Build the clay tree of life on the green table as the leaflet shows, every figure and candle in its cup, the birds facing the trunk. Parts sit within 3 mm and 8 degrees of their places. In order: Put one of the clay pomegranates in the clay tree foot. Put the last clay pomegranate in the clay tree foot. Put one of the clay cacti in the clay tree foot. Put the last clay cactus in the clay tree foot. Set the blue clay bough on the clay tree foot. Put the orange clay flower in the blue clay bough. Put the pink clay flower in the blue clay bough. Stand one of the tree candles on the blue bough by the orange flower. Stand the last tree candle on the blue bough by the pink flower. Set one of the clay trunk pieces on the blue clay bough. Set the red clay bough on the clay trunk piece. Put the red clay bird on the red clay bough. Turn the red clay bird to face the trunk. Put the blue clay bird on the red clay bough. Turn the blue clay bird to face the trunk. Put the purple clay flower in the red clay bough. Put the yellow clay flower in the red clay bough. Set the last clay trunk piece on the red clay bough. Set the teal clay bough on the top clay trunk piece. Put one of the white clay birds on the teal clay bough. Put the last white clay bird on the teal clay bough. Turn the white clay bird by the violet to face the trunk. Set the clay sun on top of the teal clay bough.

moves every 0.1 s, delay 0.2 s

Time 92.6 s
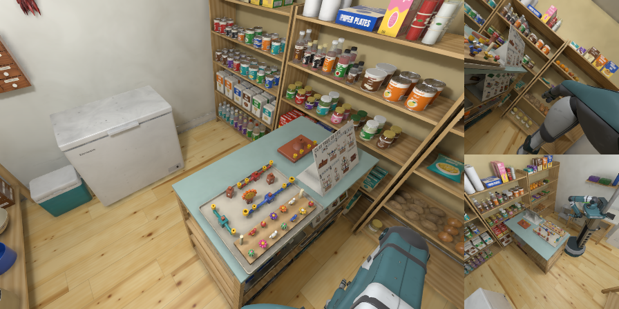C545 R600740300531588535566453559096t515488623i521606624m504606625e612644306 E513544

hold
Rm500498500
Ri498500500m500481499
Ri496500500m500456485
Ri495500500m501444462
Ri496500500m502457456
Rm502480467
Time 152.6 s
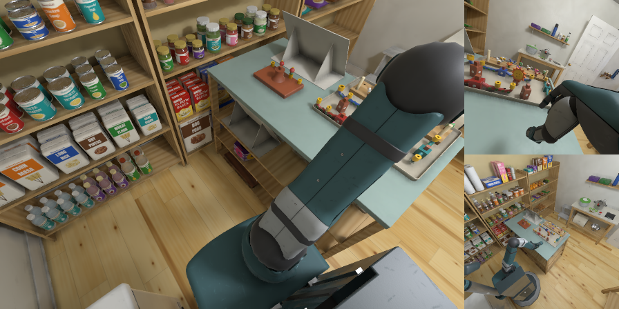C555 R628665360508592539595481526029t515516625i515577626m506543574e562548302 E471554

B432495588
B432495588
B432495587
B432494587
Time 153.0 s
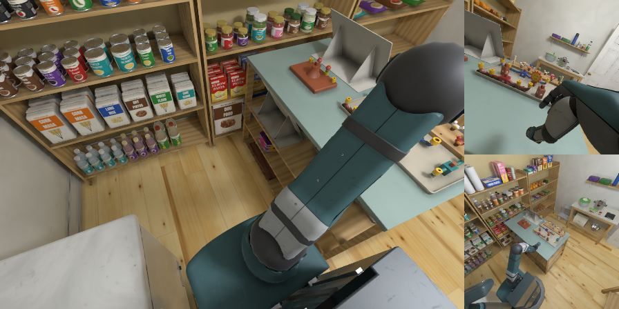C555 R628665360508592539595481526029t515516625i515577626m506543574e563548300 E471554

B433494585
B435495582
B437495579
B439495578
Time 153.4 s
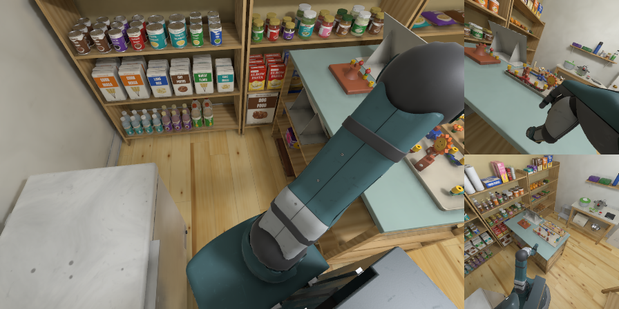C555 R628665360508592539595481526029t515516625i515577626m506543574e562548303 E471554

B441495575
B443495570
B447496566
B450496560
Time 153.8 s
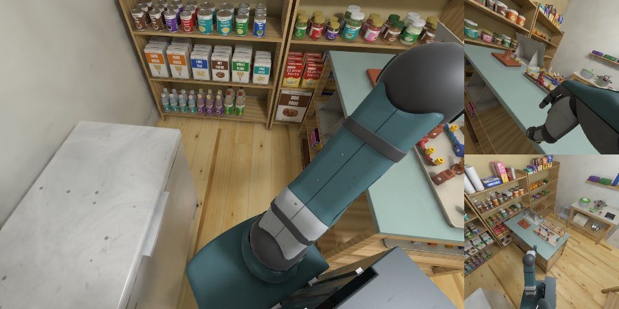C555 R628665360508592539595481526029t515516625i515577626m506543574e562548300 E471554

B454497556
R500500500 B458497550
B463498545
B467498538
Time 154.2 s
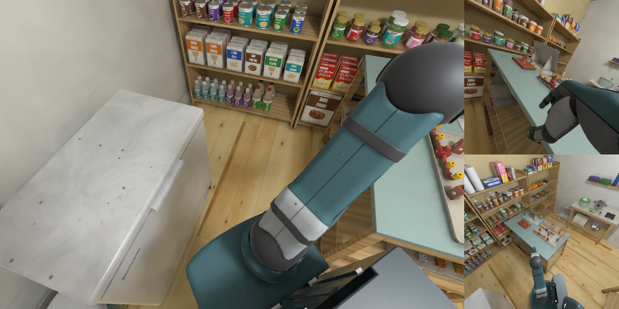C555 R628665360508592539595481526029t515516625i515577626m506543574e562548302 E471554

B472498532
R501500500 B477499526
B482499519
B486499514
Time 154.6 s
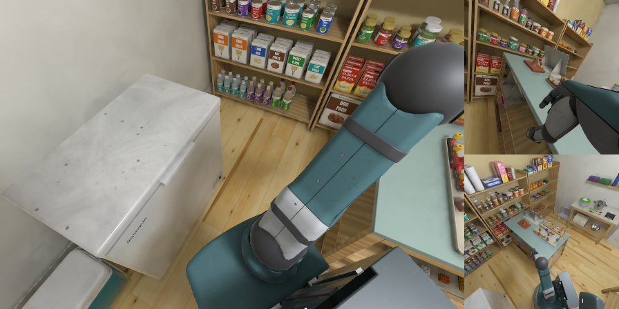C555 R628665360508592539595481526029t515516625i515577626m506543574e562548301 E471554

B491499509
R500500500
B495499501
B487499502
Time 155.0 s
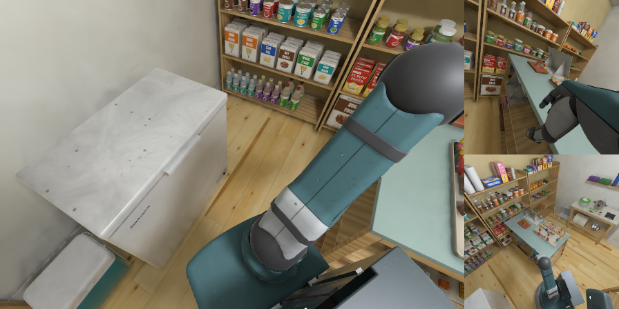C555 R628665360508592539595481525029t515516625i515577626m506543574e562548303 E471554

B476499499
B467500493
B458500489
B450500489
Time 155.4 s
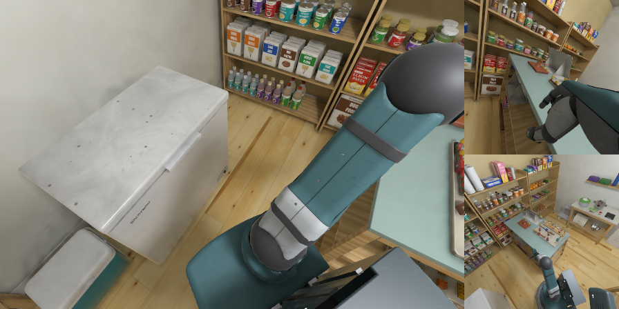C555 R628665360508592539595481525029t515516625i515577626m506543574e562548302 E471554

B443501489
B437501488
B433502489
B430502490
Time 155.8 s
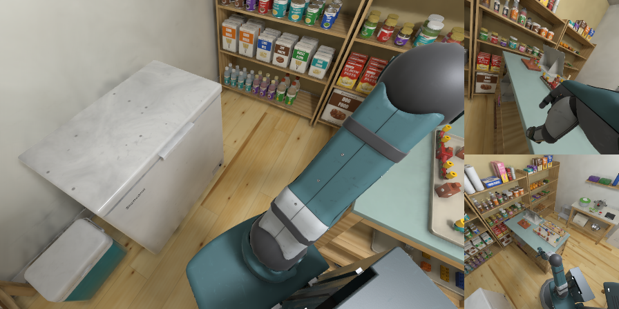C555 R628665360508592539595481525029t515516625i515577626m506543574e562548302 E471554

B429502491
B430502493
B432502494
B435502496
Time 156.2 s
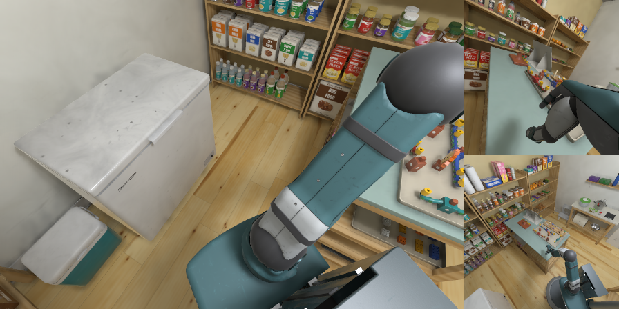C555 R628665360508592539595481525029t515516625i515577626m506543574e562548302 E471554

B439502497
B445502499
B453501500
B462501501
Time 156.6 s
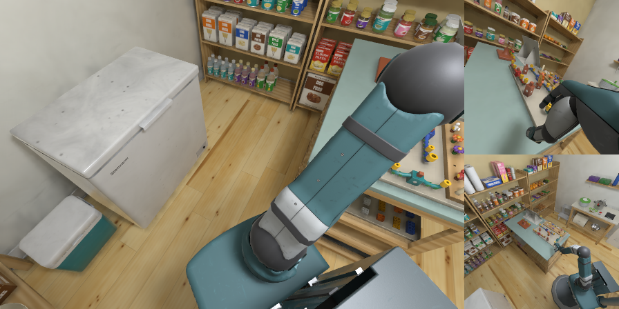C555 R628665360508592539595481525029t515516625i515577626m506543574e563548300 E471554

B470501501
B480501501
B490501502
hold
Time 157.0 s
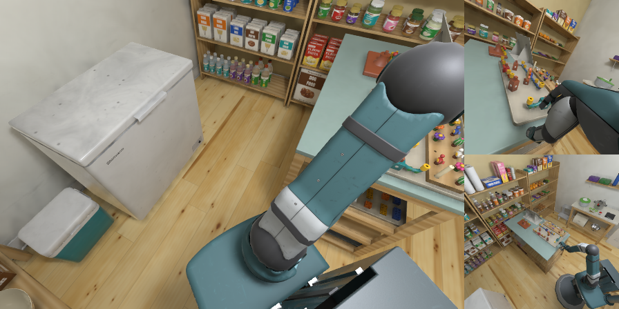C555 R628665360508592539595481525029t515516625i515577626m506543574e562548302 E471554

hold
hold
hold
hold
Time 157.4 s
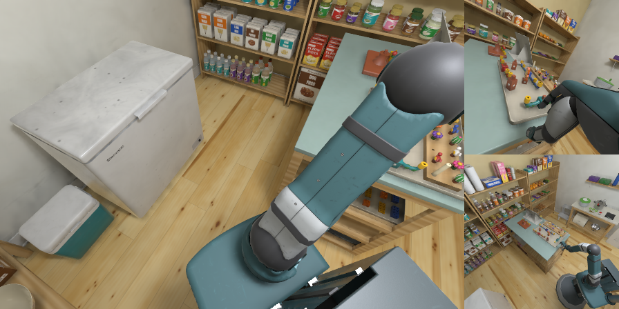C555 R628665360508592539595481525029t515516625i515577626m506543574e562548302 E471554

hold
R510501498500502500500 B500500500
R522502496500504500500
R534503494500505500500
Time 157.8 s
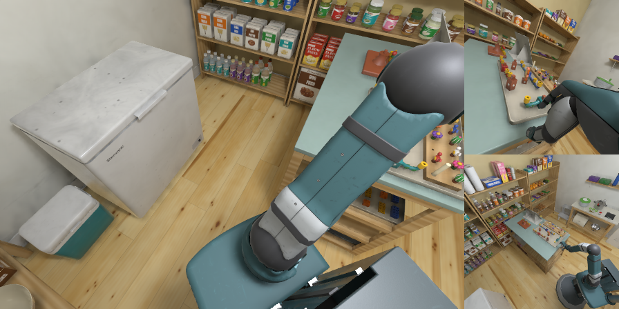C555 R628665360508592539595481525029t515516625i515577626m506543574e562548302 E471554

R542503493500506500500
R548503491500507500500
R551504489500507499500
R551504489500506499500
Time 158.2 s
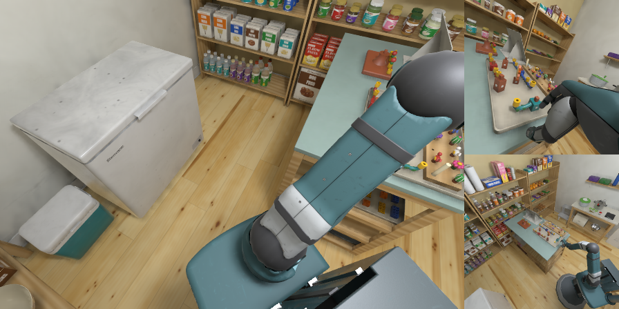C555 R641666358510592539596481519029t515516625i515577626m506543574e568551303 E471554

R551504489500506500500
R552504489500506500500
R552504489500506499500
R552504489500505499500
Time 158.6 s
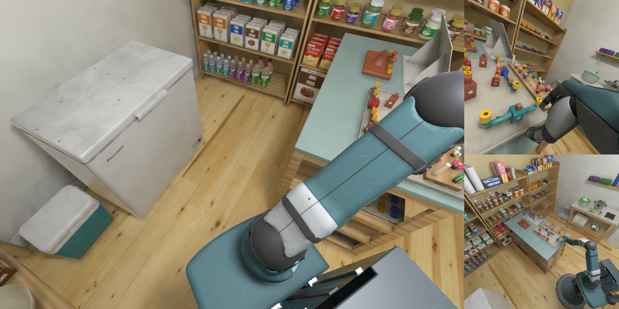C555 R662668354514592537598481510029t515516625i515577626m506543574e578558303 E471554

R552503489500505499500
R552504489500505499500
R551504489500505499500
R550504489500504499500
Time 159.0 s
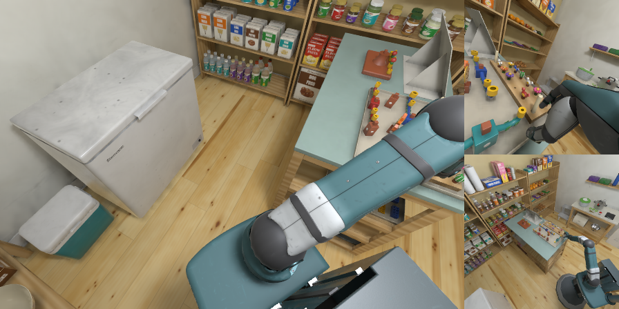C555 R684670350516592536598481502029t515516625i515577626m506543574e588568302 E471554

R548504490500504499500
R542504491500503499500
R534504492500503499500
R524503494
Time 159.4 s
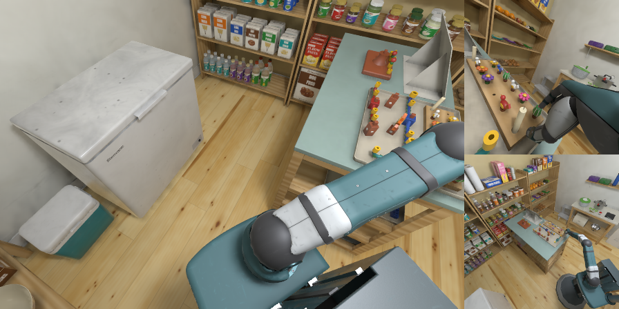C555 R705672347519592535598481496029t515516625i515577626m506543574e598581301 E471554

R516503496
R508503498
R504504499
R501504499
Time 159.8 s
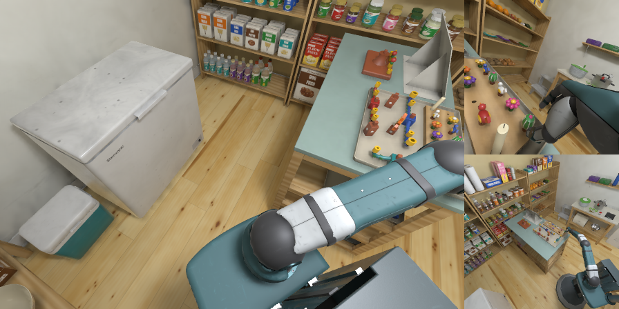C555 R716673344520592534598481494029t515516625i515577626m506543574e603591301 E471554

R500503499
R500501500
hold
hold
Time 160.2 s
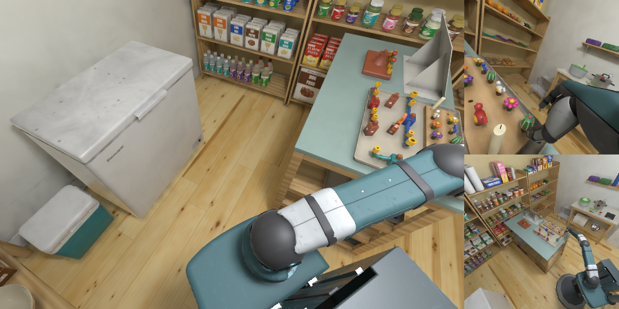C555 R717675344520592534598481494029t515516625i515577626m506543574e604593301 E471554

R501508503
R502516506
R504519507
R504517506500499500500
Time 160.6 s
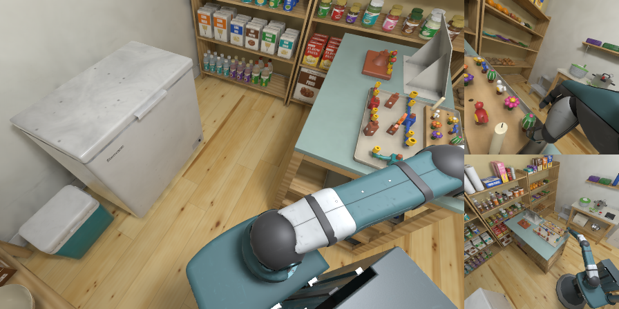C555 R718677345520592535598481494029t515516625i515577626m506543574e604594301 E471554

R502512505
R501507503
R501503501
hold
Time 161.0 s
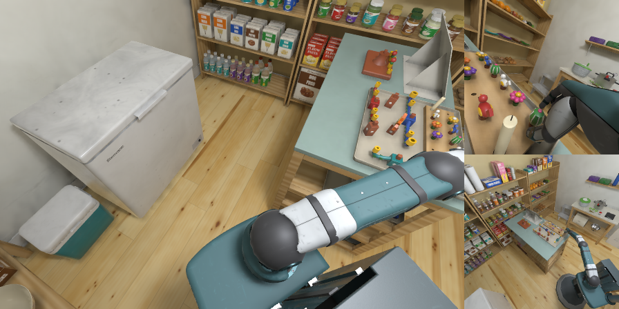C555 R719684347520592535598481495029t515516625i515577626m506543574e606601303 E471554

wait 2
Rt500505500i500494500
hold
Rt500505500i500494500
Rt500505500i500493500
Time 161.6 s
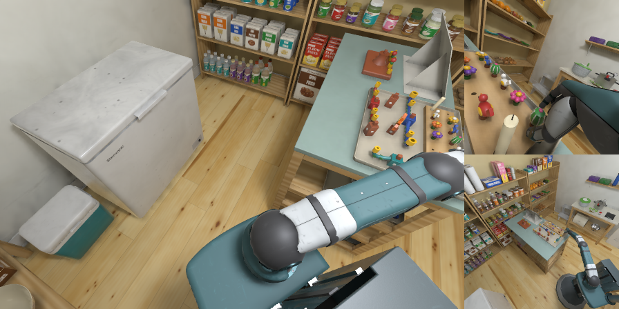C555 R719684347520592535598481495029t515517625i515577626m506543574e606602303 E471554

Rt500504500i500493500
Rt500504500i500493500
Rt500505500i500493500
Rt500502500i500497499
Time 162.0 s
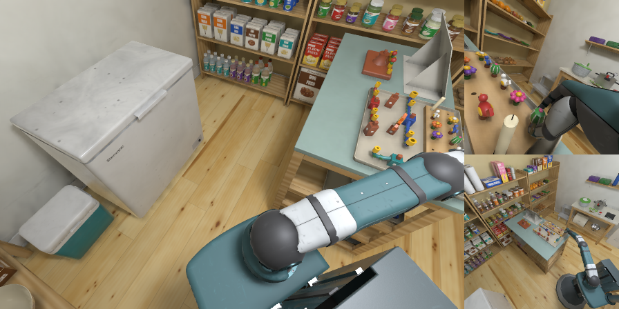C555 R719684347520592535598481495018t515523625i515568626m506543574e606602303 E471554

Rt500504499i500494498
Rt501508498i501491497m500500497
R500497500
R500490500t501509498i501492498
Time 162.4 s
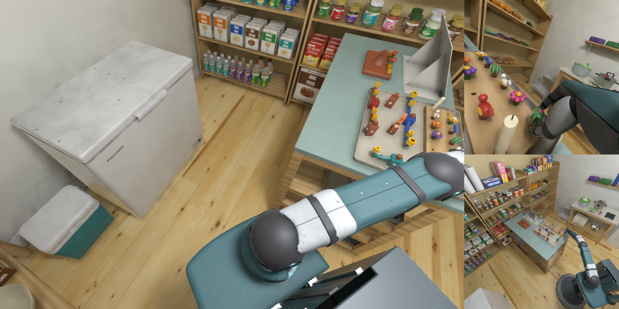C555 R719684347520592535598481495015t515524625i515565626m506543574e606602303 E471554

R499481500m500500497
R499473500m500500497
R494470500
R484468499m500500497
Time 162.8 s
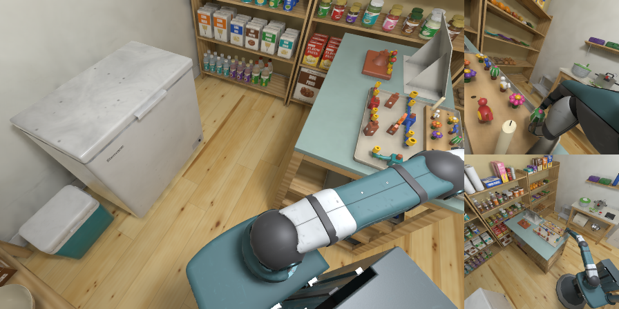C555 R719682347520592535598481495014t515525625i515564625m506544571e605600302 E471554

R470472498500499500500
R457480497500498500500m500500497
R449489497
R446495497500497501500t500508498m500501497
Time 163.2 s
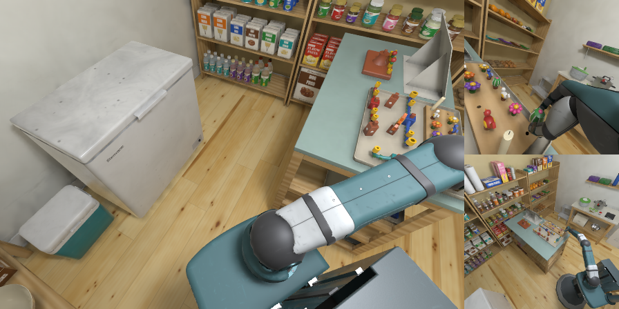C555 R715669347520591535598480495014t515525624i515564625m506544567e600585301 E471554

R445499498499497501500
R444501499499497501500
R444502500500497501500
R445502502500496501500
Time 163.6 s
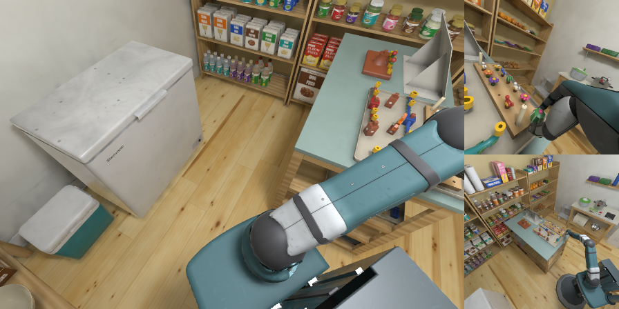C555 R691665345519591536598480499014t515525624i515564625m506545564e589567300 E471554

R445502506500495501500
R445502509500494501500
R448503513500493501500
R452503517500493501500
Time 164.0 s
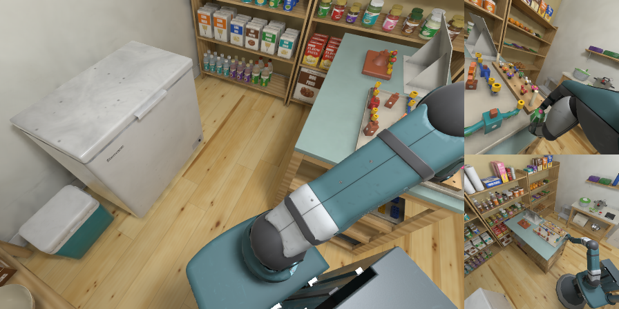C555 R671665345518591537598480503015t515525624i515564625m506545563e578557299 E471554

R459503519500493501500
R467502518500494501500
R475501514500495501500
R483501509500496500500
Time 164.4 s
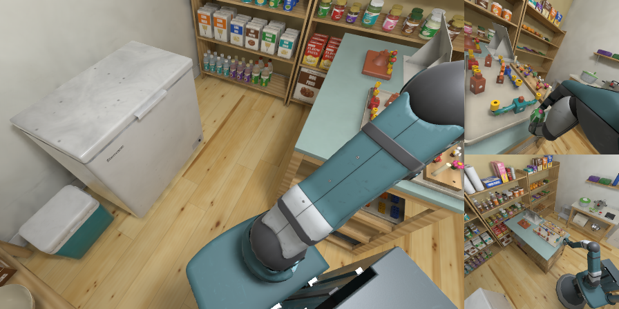C555 R648666351514591538597480513015t515525624i515564625m506545563e570552300 E471554

R490501506
hold
hold
hold
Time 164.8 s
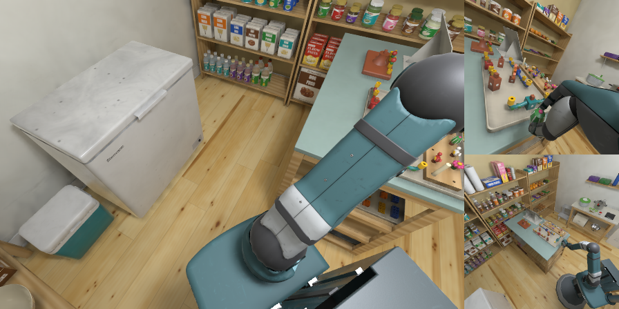C555 R640667355512592538596480518015t515525624i515564625m506545563e568551302 E471554

hold
B502500500
B508500498
B517500496
B526500494
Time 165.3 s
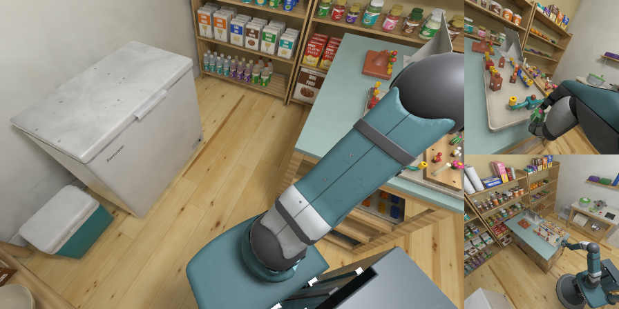C555 R640667355511592539596480518015t515525624i515564625m506545563e567551302 E471554

B535500492
B543499489
B550499487
B557499488
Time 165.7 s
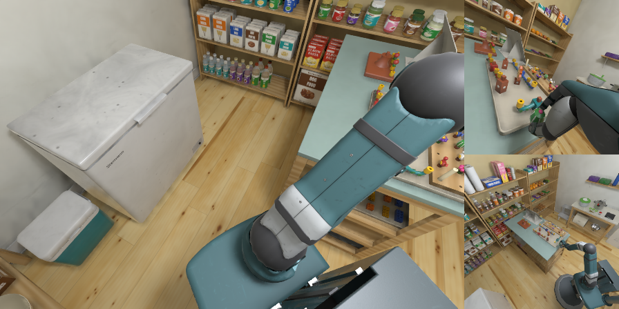C555 R640667355511592539596480518015t515525624i515564625m506545563e567551302 E471554

B562499488
B566499486
B569499485
B572499484
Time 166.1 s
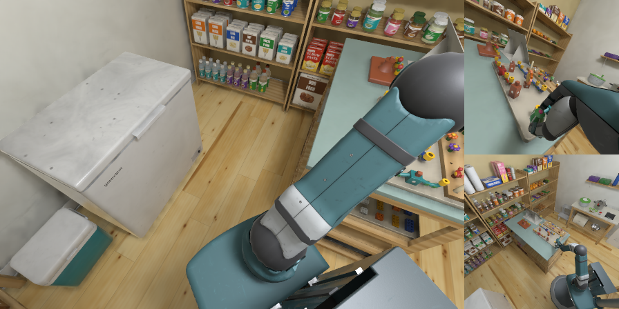C555 R640667355511592539596480518015t515525624i515564625m506545563e566551305 E471554

B572499484
B571499485
B569499485
B567499485
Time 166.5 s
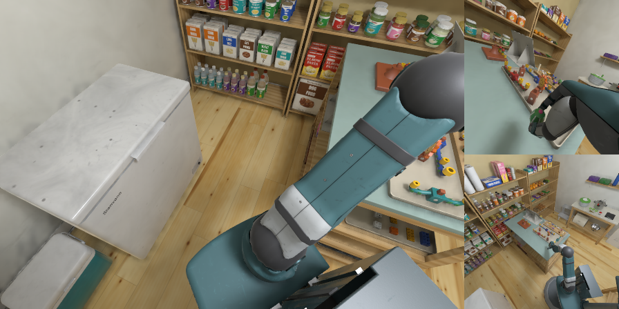C555 R640667355511592539596480518015t515525624i515564625m506545563e568551302 E471554

B563499487
B557499488
B550499489
B543499491
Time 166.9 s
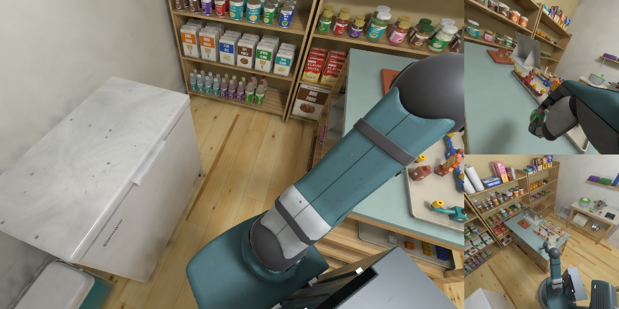C555 R640667355511592539596480518015t515525624i515564625m506545563e568551302 E471554

B536500494
B527500496
B518500496
B509500497
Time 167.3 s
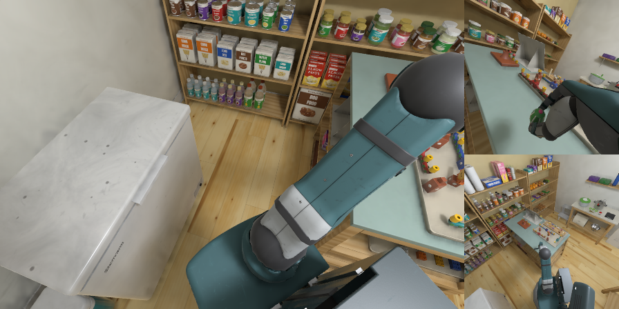C555 R640667355511592538596480518015t515525624i515564625m506545563e568551301 E471554

B504500496
B506500491
B512500483
B518499475
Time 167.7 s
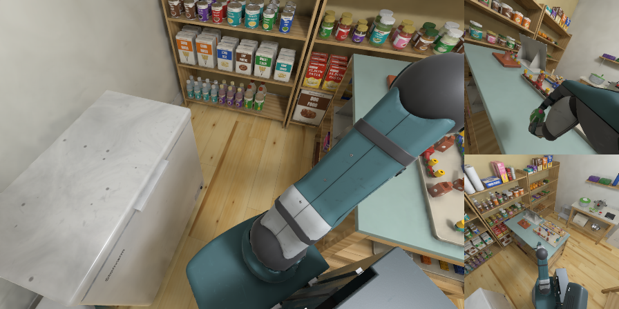C555 R640667355511592539596480518015t515525624i515564625m506545563e568551302 E471554

B524499468
R501500499 B530499462
B535499455
B540498447
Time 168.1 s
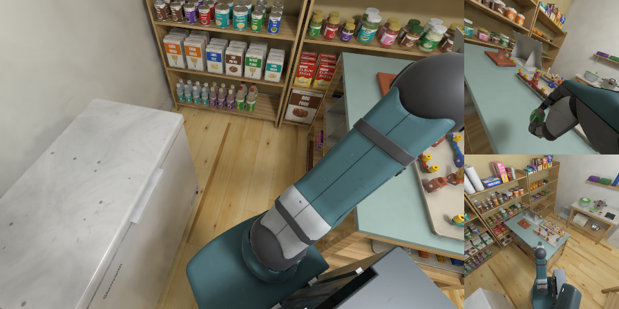C555 R640667355511592539596480518015t515525624i515564625m506545563e567551302 E471554

B545497440
B549497436
R500500500 B553497432
B556496427
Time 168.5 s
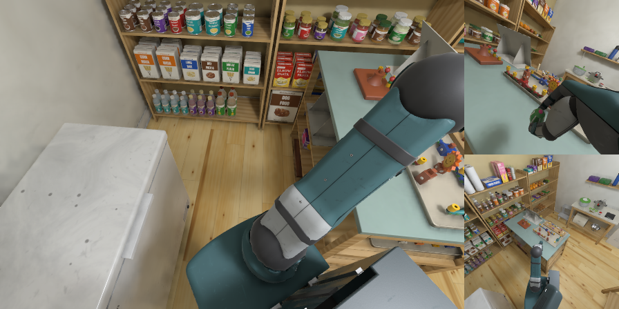C555 R640667355511592539596480518015t515525624i515564625m506545563e568551302 E471555

B559496422
B561495420
B563495418
B564495416
